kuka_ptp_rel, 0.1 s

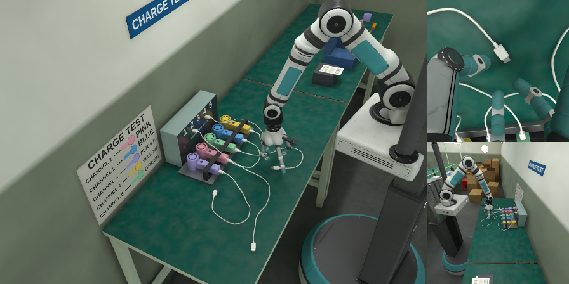R joints -31 36 122 -2 26 -1, 415 213 75, -5 -5 -100, 83 55 -7, 41, tips 0 -29 146, 113 -37 129, 17 23 147, -17 23 147, -110 -36 132. Torso joints 759. Base. Camera -248 1256 1218, 53 -54 -65, -75 -65 -7

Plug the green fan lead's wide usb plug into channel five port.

PTP_REL {A1 -0.75, A2 0.55, A3 1.12, A4 0.24, A5 -1.37, A6 0.07}
GRIP(41.3)
